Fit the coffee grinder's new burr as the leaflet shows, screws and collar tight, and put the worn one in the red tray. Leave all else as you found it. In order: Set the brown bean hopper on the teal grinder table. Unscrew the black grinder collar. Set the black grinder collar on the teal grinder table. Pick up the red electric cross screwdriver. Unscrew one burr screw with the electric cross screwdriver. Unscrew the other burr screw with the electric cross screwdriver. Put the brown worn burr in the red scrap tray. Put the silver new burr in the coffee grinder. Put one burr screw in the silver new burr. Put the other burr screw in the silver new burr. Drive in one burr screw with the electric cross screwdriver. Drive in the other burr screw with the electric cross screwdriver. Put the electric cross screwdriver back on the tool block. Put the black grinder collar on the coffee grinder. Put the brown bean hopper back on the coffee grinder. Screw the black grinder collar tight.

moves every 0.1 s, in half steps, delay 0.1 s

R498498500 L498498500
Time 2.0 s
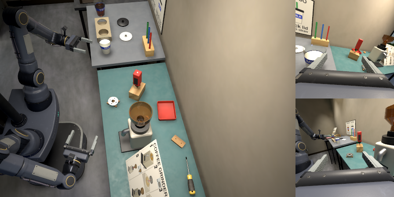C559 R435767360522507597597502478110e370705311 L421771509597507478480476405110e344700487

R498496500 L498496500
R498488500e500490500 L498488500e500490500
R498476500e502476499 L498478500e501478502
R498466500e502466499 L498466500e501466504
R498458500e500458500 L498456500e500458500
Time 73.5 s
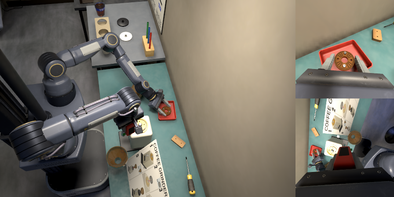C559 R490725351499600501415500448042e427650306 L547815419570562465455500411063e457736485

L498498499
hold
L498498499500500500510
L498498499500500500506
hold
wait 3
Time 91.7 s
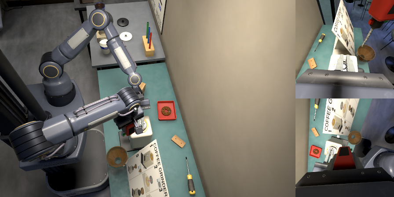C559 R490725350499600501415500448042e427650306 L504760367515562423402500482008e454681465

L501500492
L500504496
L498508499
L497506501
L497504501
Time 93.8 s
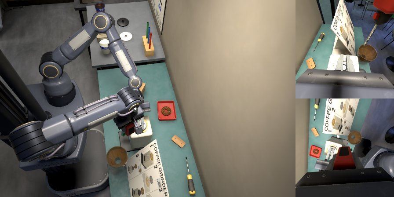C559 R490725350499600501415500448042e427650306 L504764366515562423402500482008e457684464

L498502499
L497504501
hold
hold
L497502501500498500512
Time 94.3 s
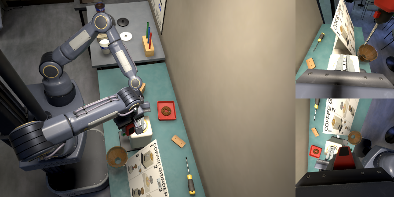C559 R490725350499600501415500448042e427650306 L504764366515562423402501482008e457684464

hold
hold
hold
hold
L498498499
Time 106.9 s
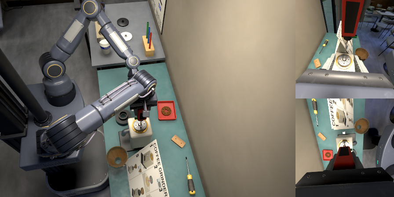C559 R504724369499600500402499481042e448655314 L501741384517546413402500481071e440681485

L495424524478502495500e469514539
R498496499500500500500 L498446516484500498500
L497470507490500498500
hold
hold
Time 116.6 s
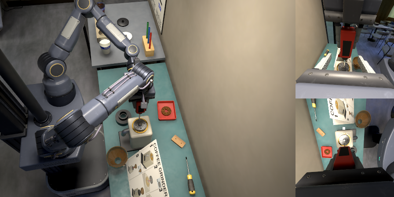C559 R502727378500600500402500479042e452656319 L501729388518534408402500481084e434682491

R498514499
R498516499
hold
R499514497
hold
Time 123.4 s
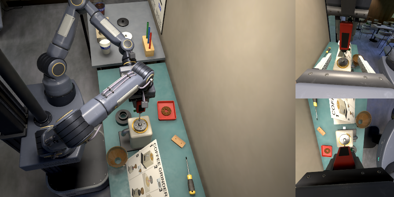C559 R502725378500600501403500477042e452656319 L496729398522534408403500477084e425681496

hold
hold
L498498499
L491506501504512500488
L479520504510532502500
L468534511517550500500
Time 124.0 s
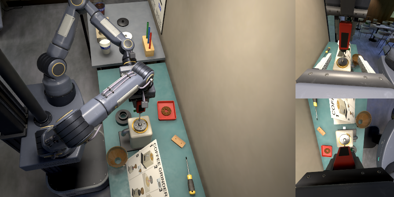C559 R502725378500600501403500477042e452656319 L496730398519535408402500480084e426681495

L458544518524566499500
L455548521525574497500
L454552524526578493500e573532463
L455554527526578489500e568530459
L456552530524580484500e563524452
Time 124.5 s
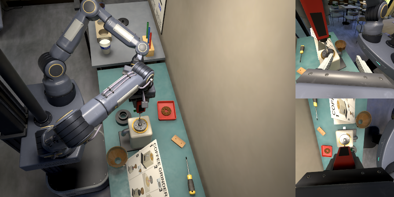C559 R502725378500600500403500477042e451656319 L485742403466553422408500540072e441686487

L458552528520580482500e554520453
L462552530517580479500
L466552531514580476500
L468552532512580475500
L470550531509578473500e517502474
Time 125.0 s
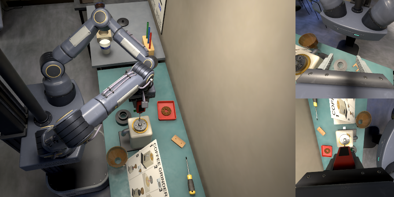C559 R502725378500600501403500477042e451656318 L475758413437575478467501594072e455689473

L473548530502578473500
L475550529498580473500
L479550526494580472500
L480550524490580472500e494498510
L480546522486576475500e490504520
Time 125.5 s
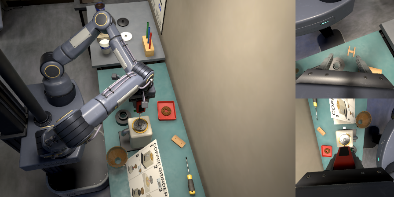C559 R502725378500600501403500477042e451656318 L468772420458589518541501591072e455688472

R497498514500504500500 L478548521485578479500e487506527
R495500539500510500500 L478548517481578482500e484510534
R495510567500516500500 L478548517478578485500e478514543
R494526590500520500500 L477548514475578488500e473518550
R491538602500524500500 L476546512473576491500e469526555
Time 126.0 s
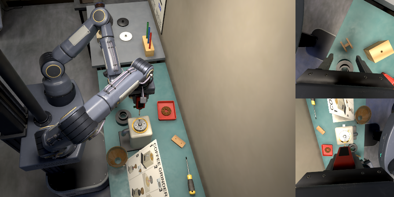C559 R502726386500600501401500484042e455657323 L463784425488597522589500546072e452690479

R491542602500526500500 L476542512476572495500e467530556
R492540600501526498500 L477538510479564498500e469530550
R491540602501524498500 L478532506482556501500e472528543
R491540602500524500500 L483520504487538501500
R493542603500526500500
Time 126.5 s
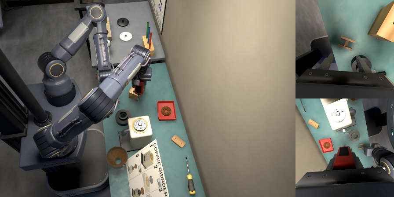C559 R500738414500600500400500507042e465664345 L457795428500600503599500483072e444698493

R493542603501526498500 L498500499498504499500
R493542598503524499500 L499500497500500500500
R493542598502524501500
R494542590500524500500
R494546573501518498500 L499498497
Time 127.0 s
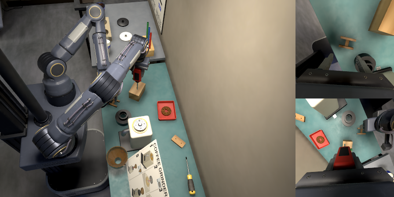C559 R498750442499600500405500530042e467678371 L457797428500600500597500476072e442699495

R496548542503510499500
R499536513
R500516500502502501500
hold
hold
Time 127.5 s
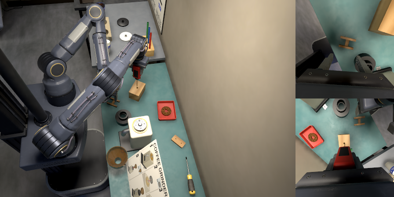C559 R498761453500600500408500539042e467687382 L457797428500600500597500476072e442699494

R497496497
hold
hold
L499500497
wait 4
R500498494500504500500
R502500494
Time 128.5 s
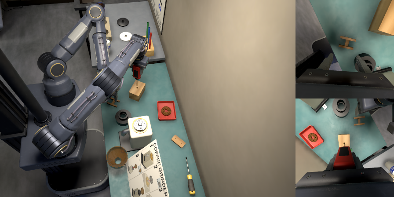C559 R498761453500600500408500540042e467687382 L457797428500600500597500476072e442699494

R501504496
R499506497
R497508497
R497508497
R499508497
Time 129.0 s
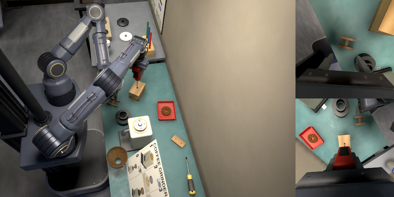C559 R498764453500600500409500541042e468688382 L457797428500600500597500476072e442699494

R499508497
R497508497
R497504497
hold
R499496497
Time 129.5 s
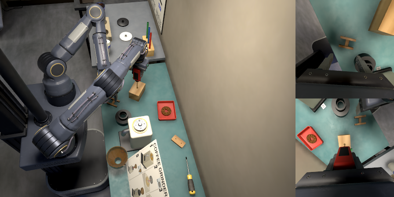C559 R498766453500600500409500541042e468688382 L457797428500600500597500476072e442699494

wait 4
R499494497
hold
hold
hold
R497518497
R497540497
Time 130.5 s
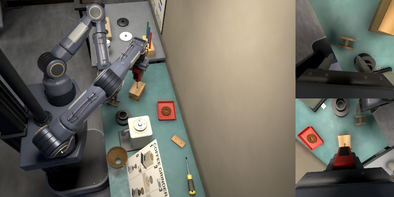C559 R498766453500600500409500541042e468689383 L457797428500600500597500476072e442699494

R499552497
R499546497 L499498497
R497534497
R499520497
R499508497
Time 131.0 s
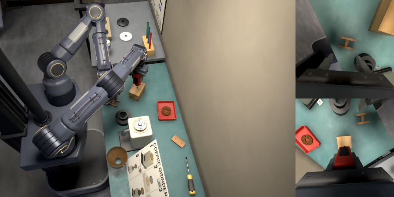C559 R498778453500600500409500541042e470694384 L457797428500600500597500476072e442699494

hold
hold
R497498497500500500530
hold
hold
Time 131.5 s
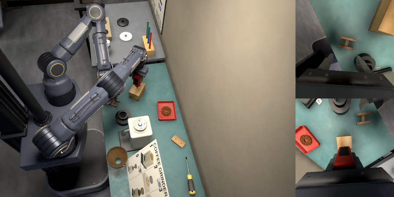C559 R498780453500600500409499541042e470694384 L457797428500600500597500476072e442699494

R499496497
hold
hold
R499494497
R499472497
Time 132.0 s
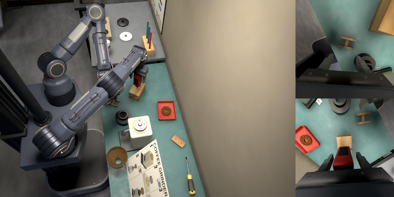C559 R498779453499600500409499541072e470694384 L457797428500600500597500476072e442699494

R498446499
R496422499e494474489
R497410490498504499500
R494428457491526505500
R484452422483550510500
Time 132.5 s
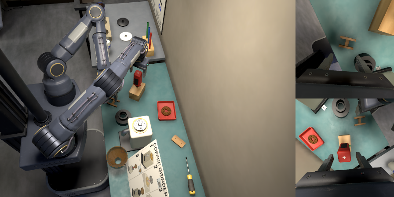C559 R498760449498600498412500548072e468685380 L457797428500600500597500476072e443699494

R480472399478566517500
R479482390478572521500 L500498496500498500500
R477486387481574525500 L504494491500480500500
R475486391484574528500 L510490487500458500500
R475486391488576530500 L516484483502440501500e513500488
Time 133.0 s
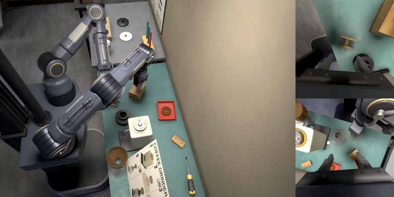C559 R493755424476597489454499589072e469677368 L457796427500600499599500486072e443699494

R475488395492574531500 L518482477502428501500
R477490396495574533500 L519484475500420500500
R478492399500576532500 L520486476500418500500
R479494401506576533500 L520488476500420500500e516496481
R481496404510574530500 L520490478500422500500e516500481
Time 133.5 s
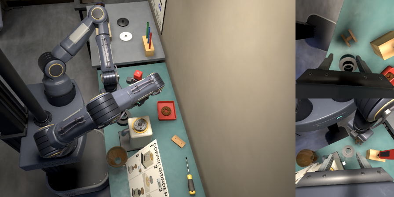C559 R487753397448585513523499597072e470668341 L463792422500600500585500553072e447697489

R483496403514574529500 L518492477500420500500e517498479
R487498409518572525500 L518496477501420498500e518496477
R489502409521572522500 L520500478500420500500e519496475
R492504406522572520500 L520500478500420500500e520500476
R496506403526574517500 L520504478500420500500e520502476
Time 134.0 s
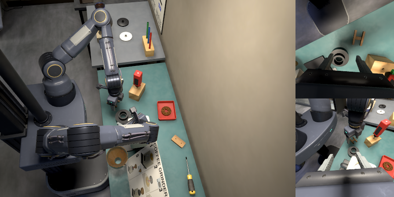C559 R483753369459563566585499553072e455661308 L469791415500600500518500598072e453696482

R498506404527572513500 L520508478500420500500e521504474
R497508406529570508500 L520508478500422500500e519504473
R501510401531574504500 L520510478500420500500e519504473
R502508399530572499500 L517514479501422498500e519506473
R502506399527570496500 L519514480501424498500e519506473
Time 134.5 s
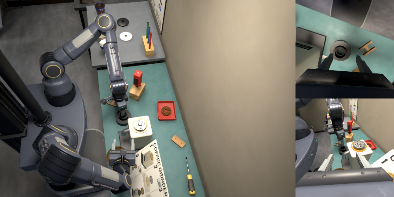C559 R484755344507541591600499493072e444661295 L474794409499600500452500588072e457696476

R501508416521556496500 L515512484500438500500e515506480
R501506438517542496500 L511508489498454499500
R499502470508522497500 L504504495498476499500
R497500490503508499500 L500500500500492500500
R497498501
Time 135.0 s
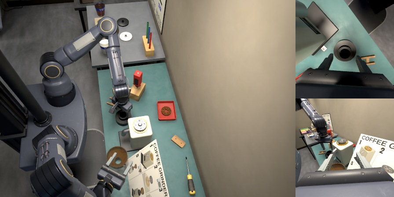C559 R484757327544526586589500455072e440666285 L478796406500600500420500560072e461697471

hold
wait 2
R499498504 L497500503
R498498506 L496498505
R498498506
hold
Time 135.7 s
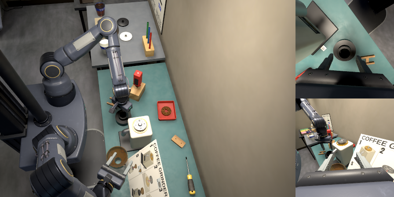C559 R484757328544526586589500455072e440666285 L478796406500600500420500560072e461697471

hold
L500524500
L500548500
L499550502
L499540502e512530496
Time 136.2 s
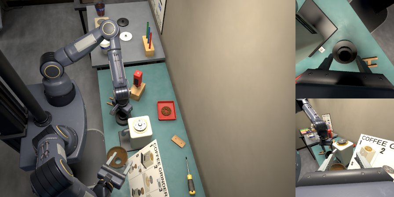C559 R484757328544526586589500455072e440666286 L478803406499600500420499560072e462700470

L497532501e510526496
L497522501e507518499
L497512501
hold
hold
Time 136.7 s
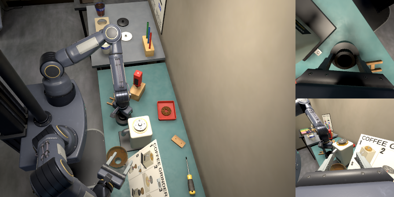C559 R484757328544526586589500455072e440666285 L478810406499600500420500560072e465706469

L500498500500500500460
L500498500500500500460
L497498501501500498460
L497498501501500498460
L497498501498500499460
L499500502498500499490
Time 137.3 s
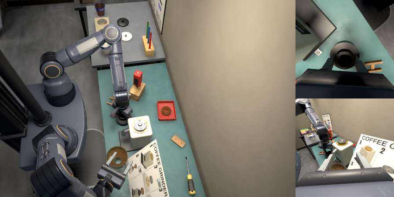C559 R484757328544526586589500455072e440666285 L478810406500600501420500560058e465706468

L497500501500500500490
L497500501500500500490
hold
hold
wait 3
L499490502
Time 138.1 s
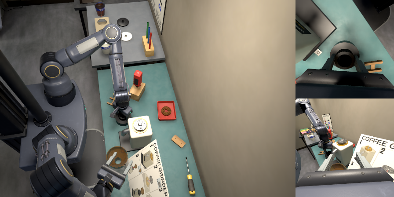C559 R484757328544526586589500455072e440666285 L478810406500600500420500560058e465706469

L499476502
L500446500
L497420501e476452512
L497404501500498500500e469448518
L497398501500496500500e465446516
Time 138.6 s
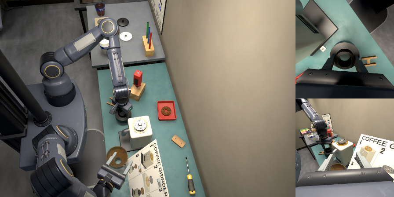C559 R484757328544526586589500455072e440666285 L478797406500600500420500560058e461699470

L497398501
L498394499500496500500
L501396496500494500500
L506398490500494500500e471458497
L518404477500492500500e487472484
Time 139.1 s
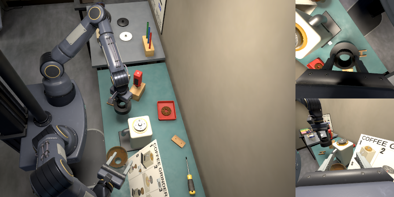C559 R484757328544526586589500455072e440666285 L478769405500600500417500556058e451683473

L528414464500488500500e502480468
L541442446500484500500e525494448
L553466428500480500500e544508429
L557488422500480500500e549518421
L557496422501478498500e546524417
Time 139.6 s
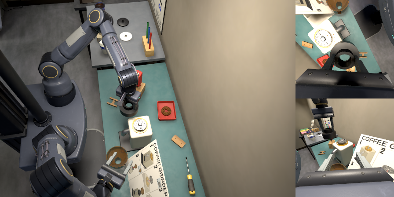C559 R484757328544526586589500455072e440666285 L491752389499600500409499542058e457680458

L557502424501478498500
L552510430498478499500
L537522452498484499500
L518532477499492497500
L505522493
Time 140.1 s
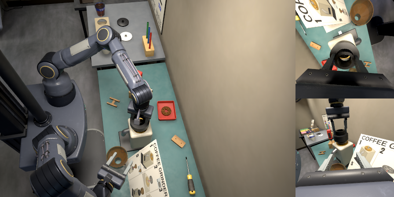C559 R484757328544526586589500455072e440666286 L502756374499600500404499527058e464686442

hold
hold
hold
L499498504500482500500
L499498504500450500500e500496496
L497498501500426500500
